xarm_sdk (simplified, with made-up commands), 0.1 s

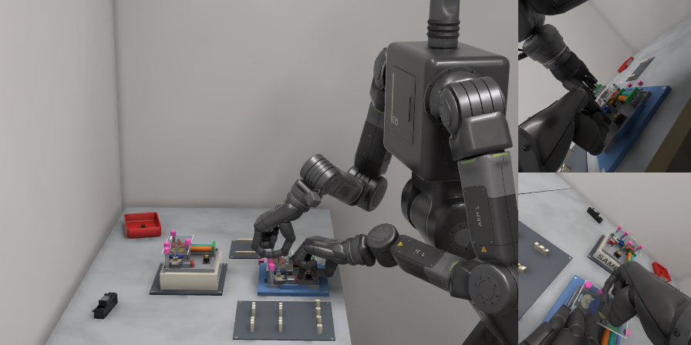R 328 -88 60, 1 0 -100, 98 -17 1, 0, tips 17 40 106, 19 51 107, 6 43 71, -10 40 63, -21 39 57. L 265 -62 29, 51 -25 -82, -64 53 -56, 0, tips 21 -44 80, 18 -47 124, 6 -44 74, -10 -40 66, -22 -39 59. Base. Camera 614 1689 762, -14 -95 -27, -99 14 0
right.set_servo_cartesian([328.4, -87.5, 60.0, 179.5, -0.1, 80.1])
right.set_gripper_position(0)
right.move_thumb(17.1, 40.0, 106.3)
right.move_index(19.3, 51.1, 107.0)
right.move_middle(6.4, 43.2, 71.4)
right.move_ring(-9.7, 40.4, 62.8)
right.move_little(-21.5, 39.0, 57.1)
left.set_servo_cartesian([265.1, -62.3, 29.5, -145.9, 6.5, -125.2])
left.set_gripper_position(0)
left.move_thumb(21.0, -44.0, 80.4)
left.move_index(17.6, -47.5, 124.5)
left.move_middle(5.8, -43.8, 74.1)
left.move_ring(-10.0, -40.0, 65.8)
left.move_little(-22.2, -38.5, 59.4)
base.move(0.0, 0.0, 0.0)

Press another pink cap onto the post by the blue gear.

right.set_servo_cartesian([327.5, -87.6, 54.8, 179.6, 0.0, 80.1])
right.move_thumb(17.5, 41.6, 104.9)
right.move_index(19.4, 48.7, 105.9)
right.move_middle(6.4, 43.2, 69.0)
right.move_ring(-9.8, 41.4, 61.5)
right.move_little(-20.4, 40.0, 55.9)
left.set_servo_cartesian([265.2, -62.3, 29.4, -145.9, 6.5, -125.2])
left.move_thumb(21.2, -44.3, 79.7)
left.move_index(16.8, -47.6, 124.2)
left.move_middle(5.8, -43.8, 74.0)
left.move_ring(-10.1, -40.1, 65.8)
left.move_little(-22.1, -38.5, 59.4)
